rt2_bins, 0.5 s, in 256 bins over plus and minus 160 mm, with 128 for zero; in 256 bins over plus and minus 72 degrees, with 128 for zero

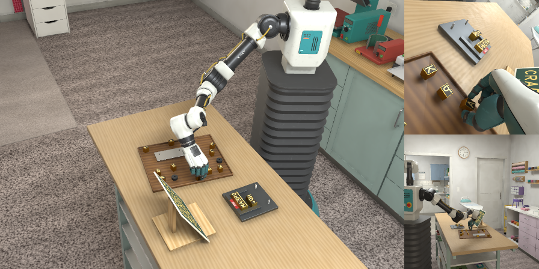R 477 -483 29, 0 0 -100, 80 60 0, 12, tips 15 28 124, 15 67 126, 6 43 74, -10 40 66, -21 39 60. Base. Camera 1729 -578 1204, -79 6 -61, 5 100 4

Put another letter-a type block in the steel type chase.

0 128 128 128 128 128 128 246 128 133 128 129 121 127 128 128 128 128 128 128 128 128 128 128 128 128
